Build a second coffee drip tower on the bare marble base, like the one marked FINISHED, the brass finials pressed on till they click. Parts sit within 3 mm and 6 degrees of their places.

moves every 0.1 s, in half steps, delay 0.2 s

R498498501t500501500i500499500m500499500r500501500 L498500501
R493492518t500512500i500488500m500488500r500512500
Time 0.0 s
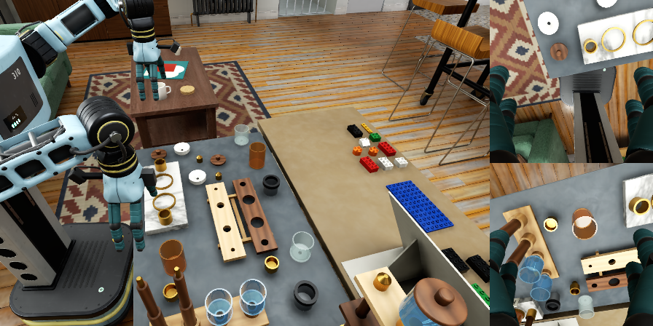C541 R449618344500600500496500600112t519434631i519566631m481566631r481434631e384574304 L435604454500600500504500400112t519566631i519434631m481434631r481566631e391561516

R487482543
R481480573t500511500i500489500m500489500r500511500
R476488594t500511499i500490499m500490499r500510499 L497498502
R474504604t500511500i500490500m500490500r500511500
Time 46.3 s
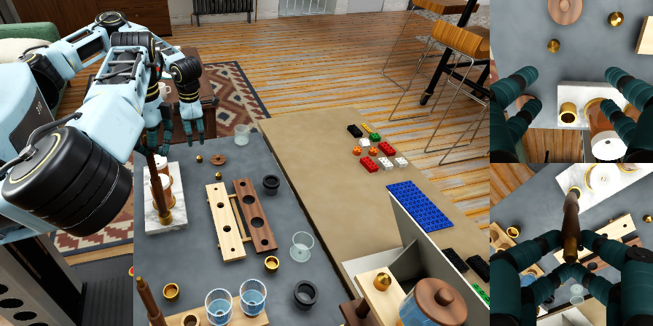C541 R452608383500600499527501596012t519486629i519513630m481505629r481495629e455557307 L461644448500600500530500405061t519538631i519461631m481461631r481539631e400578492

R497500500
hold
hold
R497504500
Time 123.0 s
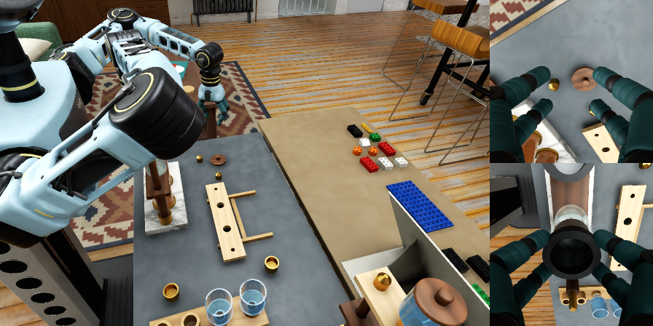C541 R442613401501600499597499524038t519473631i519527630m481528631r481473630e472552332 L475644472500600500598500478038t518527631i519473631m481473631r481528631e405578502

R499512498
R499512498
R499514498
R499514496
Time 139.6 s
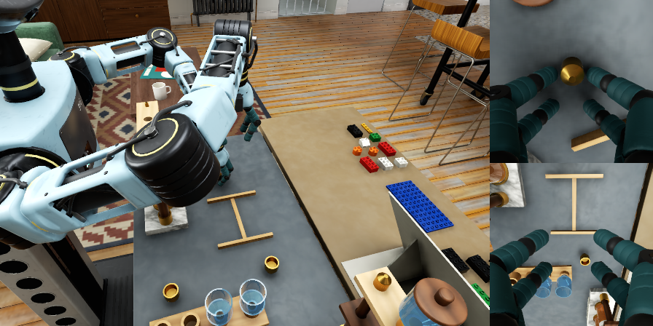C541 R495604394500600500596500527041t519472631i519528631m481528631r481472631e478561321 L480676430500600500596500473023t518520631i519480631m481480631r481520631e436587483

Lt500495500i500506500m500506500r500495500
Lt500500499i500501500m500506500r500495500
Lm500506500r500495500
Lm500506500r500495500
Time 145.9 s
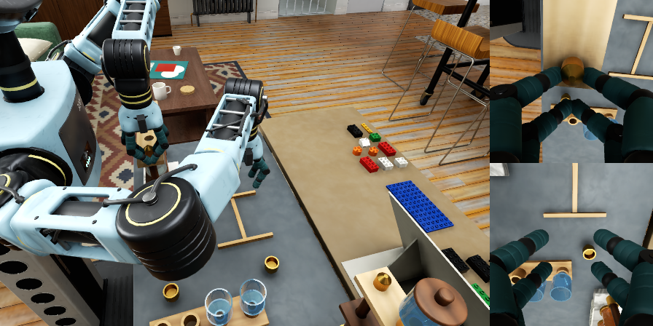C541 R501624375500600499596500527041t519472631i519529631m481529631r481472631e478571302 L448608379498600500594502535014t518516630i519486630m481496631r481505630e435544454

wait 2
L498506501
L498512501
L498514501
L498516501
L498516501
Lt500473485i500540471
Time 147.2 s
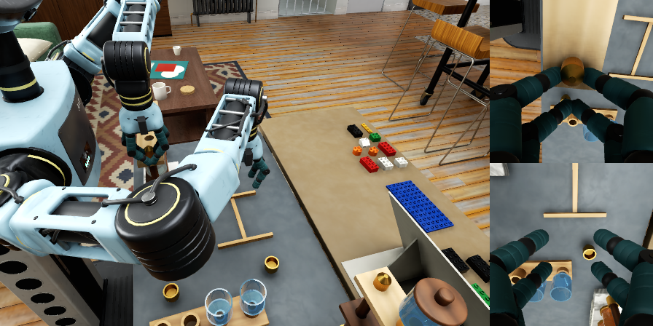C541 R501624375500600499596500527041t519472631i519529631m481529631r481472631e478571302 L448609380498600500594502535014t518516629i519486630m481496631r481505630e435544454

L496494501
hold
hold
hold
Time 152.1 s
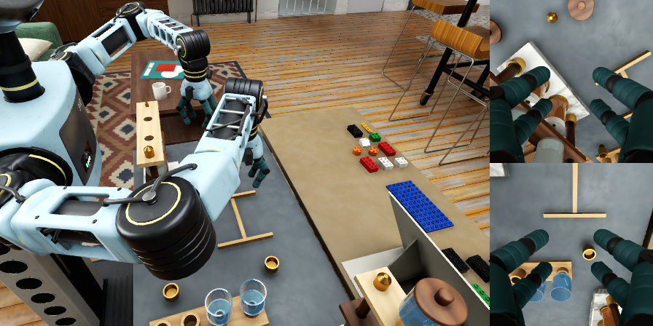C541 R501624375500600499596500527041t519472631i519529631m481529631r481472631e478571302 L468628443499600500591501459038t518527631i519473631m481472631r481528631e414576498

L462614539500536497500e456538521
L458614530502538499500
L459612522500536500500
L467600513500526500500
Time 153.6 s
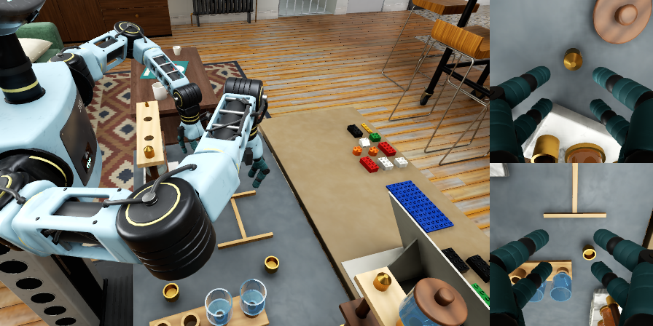C541 R501624375500600499596500527041t519472631i519529631m481529631r481472631e478571302 L459667453499600500570500429038t518527631i519473631m481472631r481528631e405589503

hold
L499512498500500497500
L499524498
L499536498
L499536498t500496500i500504500m500505500r500496500
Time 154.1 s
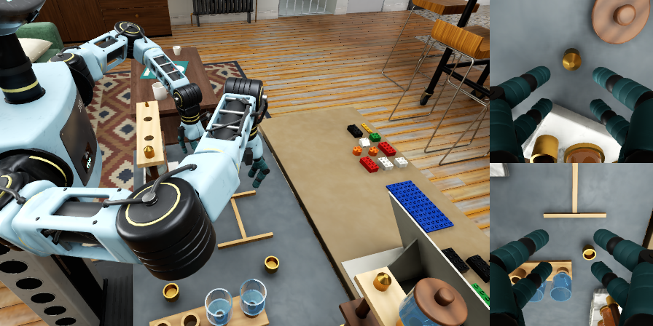C541 R501624375500600499596500527041t519472631i519529631m481529631r481472631e478571302 L459668453500600500570500428038t518527631i519473631m481472631r481528631e406589503

L500532500t500493499i500511498m500511497r500490498
L497526500t500497500i500504500m500504500r500496500
L497516500t500491498i500513496m500514496r500487497
Lt500501501i500498501m500498501r500502501
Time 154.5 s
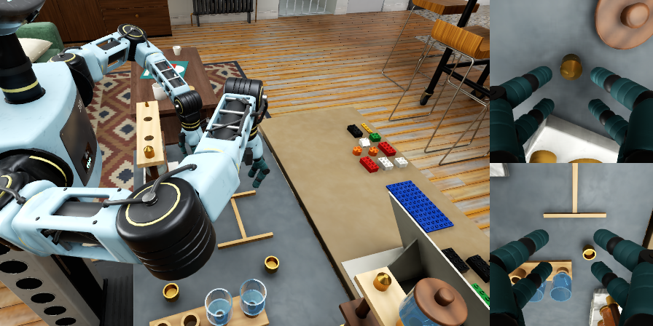C541 R501624375500600499596500527041t519472631i519529631m481529631r481472631e478571302 L459674453500600500570500429028t518523631i519478630m481478630r481522630e407591502

Lr500503501
Lt500497501i500496502m500501502r500499502
Lt500495500m500503501r500497501
Lr500496500
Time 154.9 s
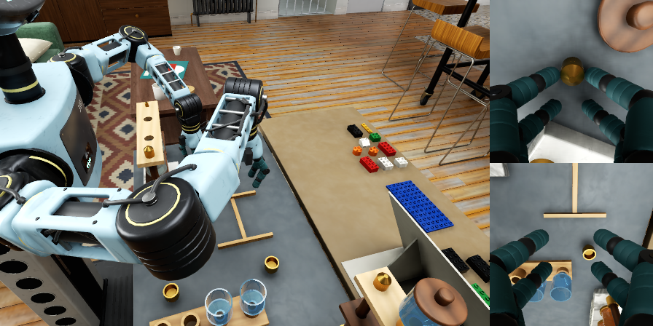C541 R501624375500600499596500527041t519472631i519529631m481529631r481472631e478571302 L459676453500600500570500429027t518522631i519479631m481480631r481521631e407592502

Lt500495500m500505500r500495500
Lt500495500m500505500r500495500
Lt500495500m500505500r500495500
Lt501500500m500505500r500495500
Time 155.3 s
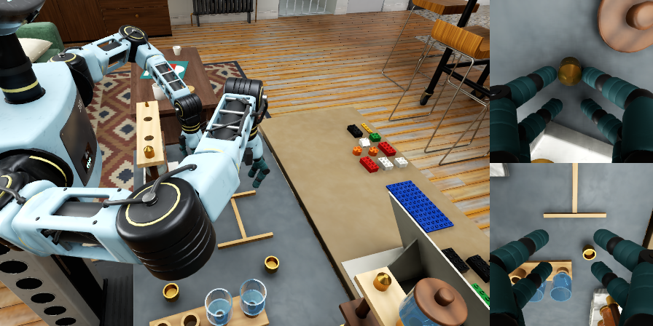C541 R501624375500600499596500527041t519472631i519529631m481529631r481472631e478571302 L459676453501600500570500429020t518515631i519478631m481486631r481515631e407592502

Lt500501500m500505500r500495500
Lm500505500r500495500
Lm500505500r500495500
Lm500505500r500495500
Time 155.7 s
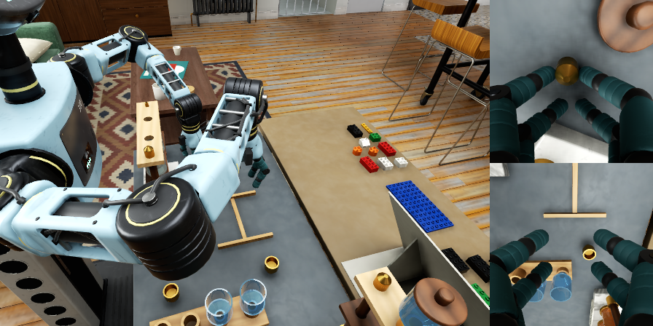C541 R501624375500600499596500527041t519472631i519529631m481529631r481472631e478571302 L459676453501600500570500429021t518515631i519478631m481491631r481510631e407592502

Lt500493497i500511497m500509496r500491496
Lt500481491i500528488m500524484r500476485
Lt500474485i500539477m500535472r500465473
Li500539477r500466473
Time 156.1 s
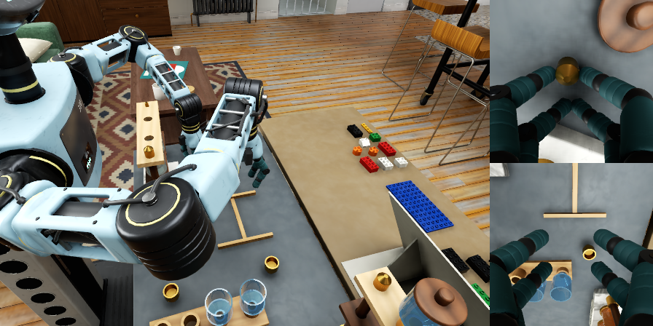C541 R501624375500600499596500527041t519472631i519529631m481529631r481472631e478571302 L459676453501600500570500429016t518512630i519480631m481495631r481506631e407592502

Lt500475486i500540476m500534473r500466473
Li500540475m500535472r500465472
Li500541474m500535471r500465471
Lt501475485i500542473m500536470r500464470
Lt501474485i500542472m500536469r500464469
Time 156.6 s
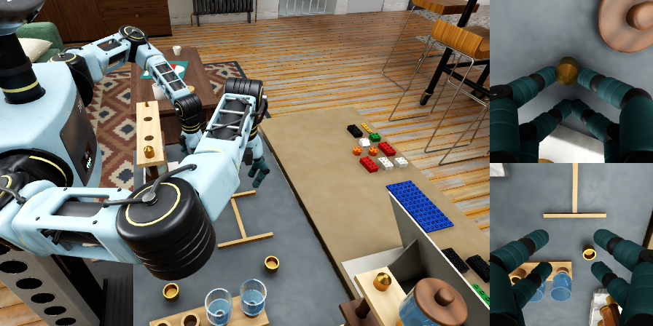C541 R501624375500600499596500527041t519472631i519529631m481529631r481472631e478571302 L459676453501600500570500429014t518511629i519481631m481496630r481505630e407592502

L500492500t500473484i500543471m500537468r500463468
L501464502
L502430503
L510400510e478466507
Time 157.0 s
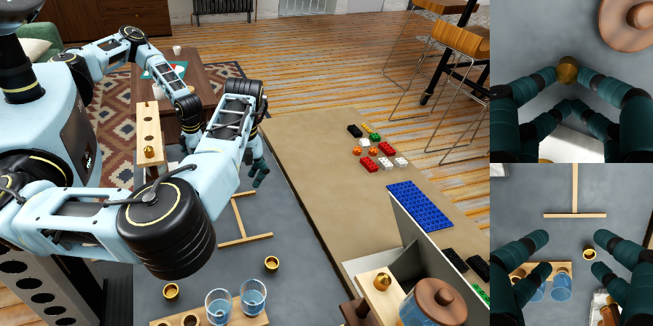C541 R501624375500600499596500527041t519472631i519529631m481529631r481472631e478571302 L459675453500600500570500429014t519511629i519481631m481496630r481505630e407591502

L517386519e481462505
L525380526e487464503
L528380534e490466500
L535382539e494464499
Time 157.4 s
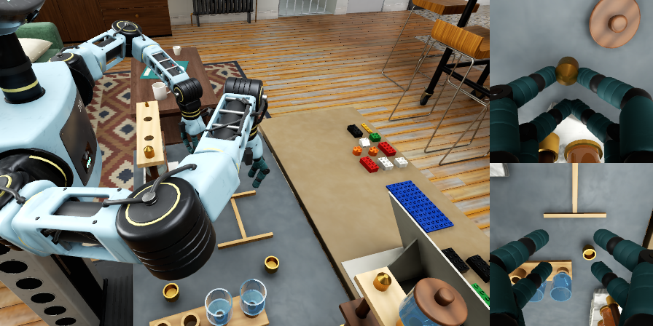C541 R501624375500600499596500527041t519472631i519529631m481529631r481472631e478571302 L461659456501600500570499429014t518511629i519481631m481496630r481505630e402585503

L539386544
L542388548
L545394549
L543414545
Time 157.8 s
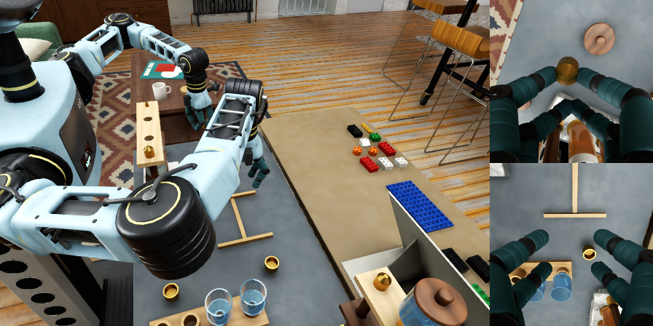C541 R501624375500600499596500527041t519472631i519529631m481529631r481472631e478571302 L467638463501600500570499429014t518511629i519481631m481496630r481505630e402580503

L535438539
L522466526
hold
Lt501474485i500543470
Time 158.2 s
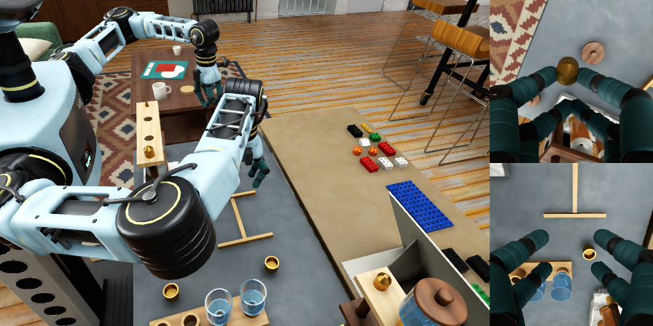C541 R501624375500600499596500527041t519472631i519529631m481529631r481472631e478571302 L475624471500600500570499428014t518511629i519481631m481496630r481505630e404577502

hold
hold
B496500500
B483500500
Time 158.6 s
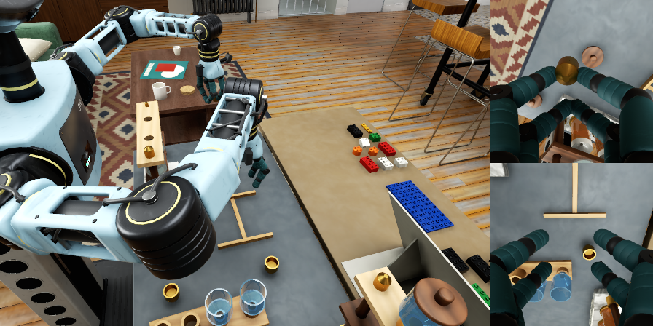C541 R501624375500600499596500527041t519472631i519529631m481529631r481472631e478571302 L475624472501600500570500428014t519511629i519481631m481496630r481505630e405576502

B468501499
B459501498
B459501499
B468500500
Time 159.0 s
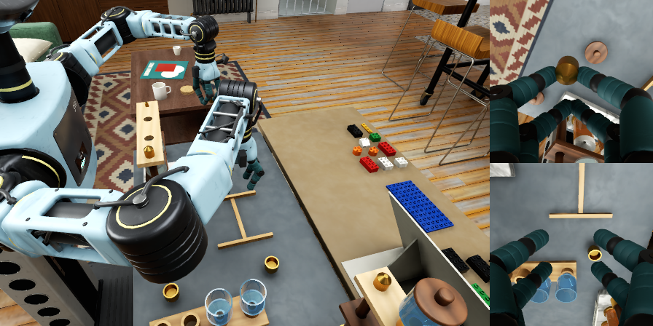C541 R492624373500600499596500526041t519472631i519529631m481529631r481472631e467570299 L467624470500600500570500428014t519511629i519481631m481496630r481505630e393576499

B485500500
hold
hold
hold
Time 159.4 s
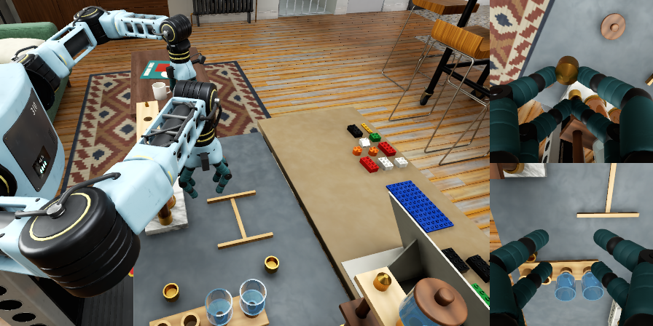C541 R480623370501600499596500526041t519472631i519529631m481529631r481472631e459571298 L455623467501600500570499428014t519511629i519481631m481496630r481505630e386576497

hold
hold
hold
hold
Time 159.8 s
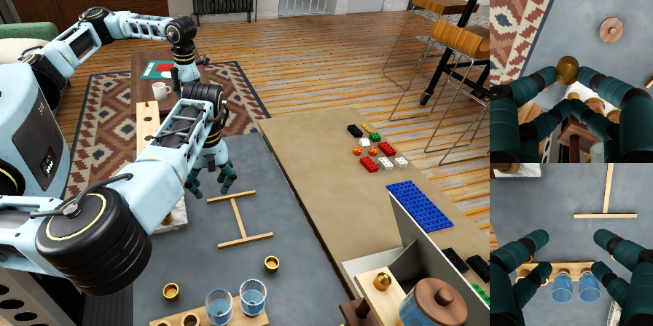C541 R481624370500600499596500526041t519472631i519529631m481529631r481472631e459571297 L456624467501600500570500428014t519511629i519481631m481496630r481505630e386576497

L491466489499500498500
L476430475498500497500
L453410453496500495500
L436412433496500495500
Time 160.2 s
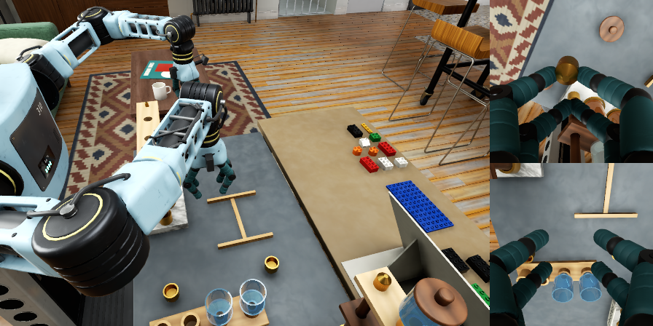C541 R482624371500600499596500526041t519472631i519529631m481529631r481472631e459571297 L455619466501600499570499428014t519511629i519481631m481496630r481505630e385575497

L423426420495500496500t499474486i501543470
L416440411495500496500
L410456406495500496500i501543469
L408470404495500496500t500474485i501543469e485478497
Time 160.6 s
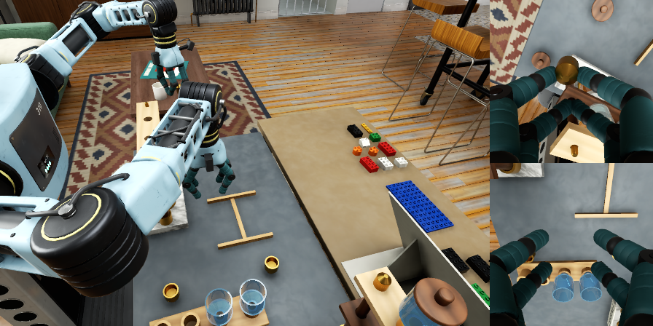C541 R481624370500600499596500526041t519472631i519529631m481529631r481472631e459571297 L443605453505600497570494428014t518511630i519481631m481496630r481505630e381572497

L418492417494500499500i501543470
L437510435
L462514461
hold
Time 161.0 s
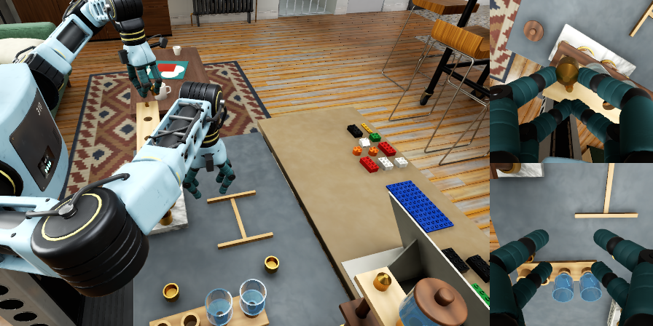C541 R481624370500600499596500526041t519472631i519529631m481529631r481472631e459571297 L431602439508600495570491429014t518511630i519481631m481496630r481505630e379570497

L492502493
hold
Li501543469
Li501543469
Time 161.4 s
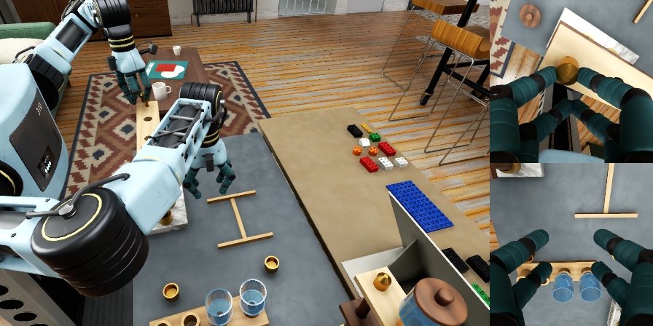C541 R481624370500600499596500526041t519472631i519529631m481529631r481472631e459571297 L428604436507600494570491429014t518511630i519481631m481496630r481505630e379570497

Li501543469
L500496497505500504500i501543469
L504490495513500510500i501543469
L505488494515500513500i501543469
L504490495513500510500
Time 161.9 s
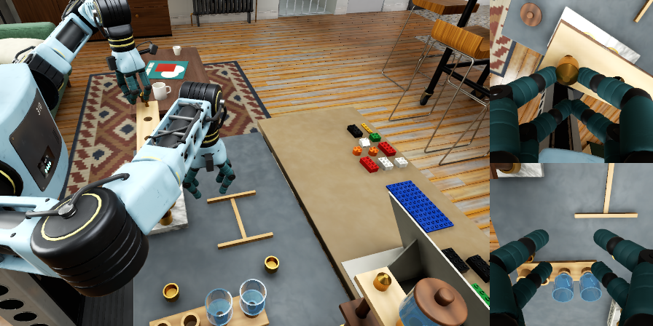C541 R481624370500600499596500526041t519472631i519529631m481529631r481472631e459571297 L428603436503600498570497428014t518511630i519481631m481496630r481505630e381568496

hold
hold
hold
hold
